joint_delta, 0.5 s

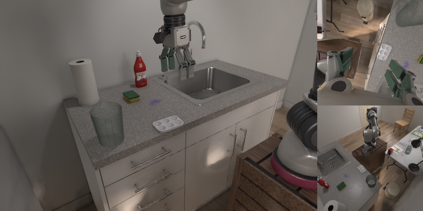R joints 38 3 97 -1 82 -35, 559 -403 289, -4 1 -100, -4 -100 -1, 94. Camera 944 120 521, -45 -76 -48, -85 53 -5

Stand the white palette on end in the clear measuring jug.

R548618495488392471500
